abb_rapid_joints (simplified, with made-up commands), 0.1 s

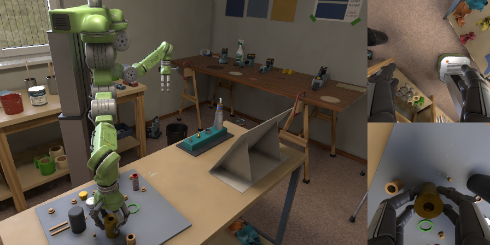R joints 78 8 67 17 144 112 -96, 183 -690 49, 0 0 -100, -95 33 0, 31, tips 19 -24 146, 18 23 146, -18 21 145, -18 -21 145. L joints 38 -41 95 64 105 164 158, 345 400 168, 0 0 -100, 0 -100 0, 126, tips 18 74 147, 18 -74 147, -18 -74 147, -18 74 147. Torso joints 738. Base. Camera 377 -1351 751, 5 90 -44, 100 -4 2
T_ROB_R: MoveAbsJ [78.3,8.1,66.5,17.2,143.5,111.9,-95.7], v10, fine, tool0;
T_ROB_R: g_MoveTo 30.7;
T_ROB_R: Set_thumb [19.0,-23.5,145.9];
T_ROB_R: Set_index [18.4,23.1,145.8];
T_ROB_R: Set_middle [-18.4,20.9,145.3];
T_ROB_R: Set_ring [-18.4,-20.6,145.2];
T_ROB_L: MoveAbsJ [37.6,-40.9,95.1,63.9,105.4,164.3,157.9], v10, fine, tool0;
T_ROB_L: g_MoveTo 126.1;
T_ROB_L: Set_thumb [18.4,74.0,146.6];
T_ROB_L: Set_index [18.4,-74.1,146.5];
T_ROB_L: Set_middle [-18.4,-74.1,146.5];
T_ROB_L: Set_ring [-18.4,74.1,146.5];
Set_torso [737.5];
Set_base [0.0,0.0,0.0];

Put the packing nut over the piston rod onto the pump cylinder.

T_ROB_R: MoveAbsJ [78.0,7.6,70.2,16.7,141.5,115.6,-97.4], v150, fine, tool0;
T_ROB_R: g_MoveTo 15.6;
T_ROB_R: Set_thumb [18.7,-10.9,141.9];
T_ROB_R: Set_index [18.4,4.7,139.7];
T_ROB_R: Set_middle [-18.4,5.6,140.3];
T_ROB_R: Set_ring [-18.4,-5.1,139.9];
T_ROB_L: MoveAbsJ [37.7,-40.7,94.9,63.8,105.5,164.2,157.8], v10, fine, tool0;
